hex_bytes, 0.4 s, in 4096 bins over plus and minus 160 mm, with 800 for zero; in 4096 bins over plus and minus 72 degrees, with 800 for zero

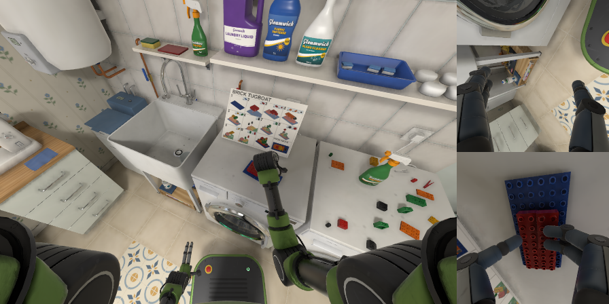R 199 707 431, 8 99 12, -57 15 -81, 30, tips 0 -24 129, 12 23 130, -12 23 130. L -220 1083 96, 0 69 72, 0 72 -69, 126, tips 0 75 145, 12 -74 147, -12 -74 147. Base. Head 0 52. Camera 1595, 0 78 62, 100 0 0

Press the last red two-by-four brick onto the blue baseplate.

80281B88C7FC8077F7C1A80080080080080C806800800800800800800800800800000800800800800800800800800800800800800800800
